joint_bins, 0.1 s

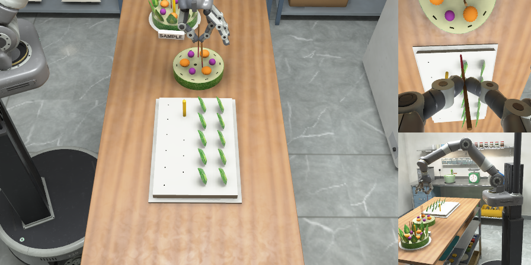R joints 5 33 -6 83 -31 74 1, 664 -156 271, -1 -22 -98, 89 -44 9, 0, tips 0 -13 175, 30 94 176, 0 10 178, -30 94 176. Torso joints 867. Base. Camera 183 -1234 1293, 25 55 -80, 92 -40 1

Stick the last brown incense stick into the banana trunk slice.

122 133 129 118 125 136 130 0 128 128 128 128 128 128 128 128 128 128 128 128 128 128 128 128
